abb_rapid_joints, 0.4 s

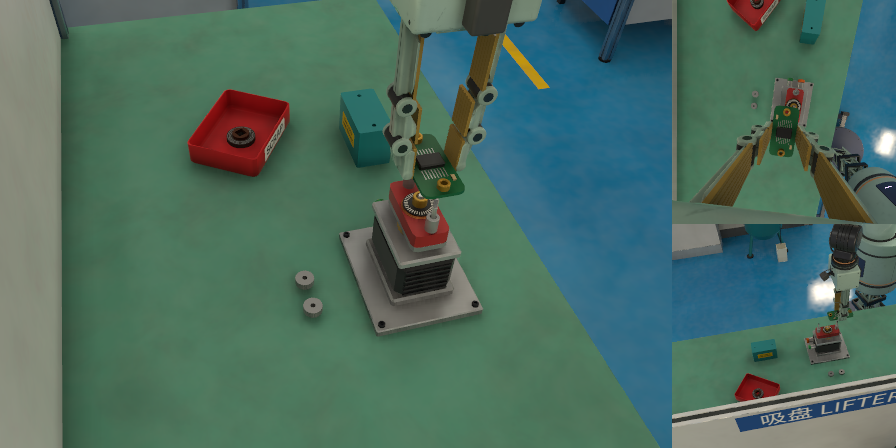R joints -42 27 115 2 37 -126, 518 441 270, -1 1 -100, -24 -97 -1, 47. Torso joints 166. Base. Camera 102 818 732, 58 -36 -73, -50 -87 3
MoveAbsJ [-41.6,27.0,115.4,1.7,37.5,-125.6], vmax, fine, tool0;
g_MoveTo 46.8;
Set_torso [166.4];
Set_base [0.0,0.0,0.0];

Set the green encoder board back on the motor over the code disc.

MoveAbsJ [-38.2,30.3,115.9,0.2,33.6,-127.7], vmax, fine, tool0;
g_MoveTo 41.2;
Set_base [0.1,0.0,0.0];
